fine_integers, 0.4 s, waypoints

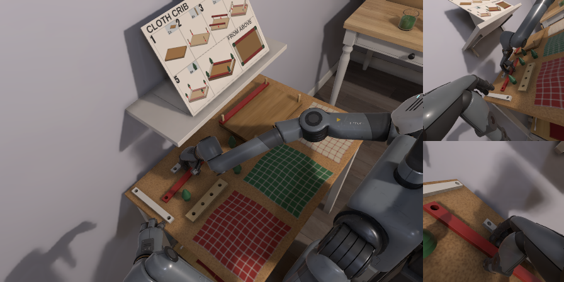R 684 190 16, -1 0 -100, 99 10 -1, 38, tips 17 20 124, 26 74 124, 6 74 125, -13 40 67. L 483 487 147, 21 -16 -97, -77 58 -26, 96, tips 17 13 122, 29 -106 123, 6 -107 125, -18 -107 121. Base. Camera 65 584 1058, 49 -41 -77, -72 -69 -9
68377,18999,1636,-20978,-23249,134,3757,1660,1975,12353,2600,7394,12440,560,7369,12454,-1309,4014,6670,48268,48692,14700,-13466,26876,-3567,9600,1686,1264,12196,2906,-10598,12349,560,-10690,12459,-1799,-10702,12099,0,0,0

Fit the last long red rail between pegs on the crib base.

68386,19020,1613,-20963,-23234,161,2651,1711,2889,12258,2575,6888,12401,560,6804,12365,-1305,3990,6652,48294,48705,14678,-13468,26879,-3565,9600,1684,1263,12196,2906,-10598,12349,560,-10690,12459,-1799,-10702,12099,2,0,4
